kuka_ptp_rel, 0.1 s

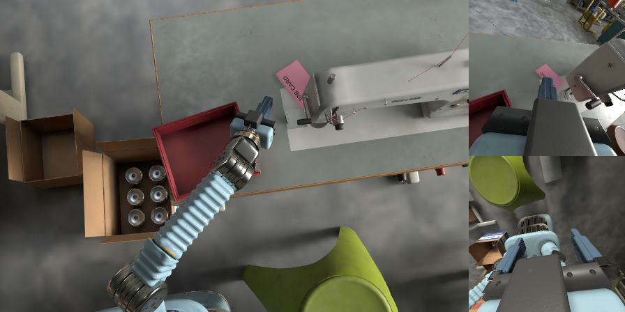R joints -57 17 -48 56 -8 115 6, 424 -202 950, 0 0 -100, 0 -100 0, 94. L joints 80 0 40 77 -41 30 43, 430 728 913, 49 73 -47, 87 -45 21, 0. Torso joints 235. Camera 305 423 1962, 3 18 -98, 99 -14 0

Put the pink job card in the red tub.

L: PTP_REL {A1 -1.74, A2 2.07, A3 -0.52, A4 -0.63, A5 -6.16, A6 0.86, A7 8.55}
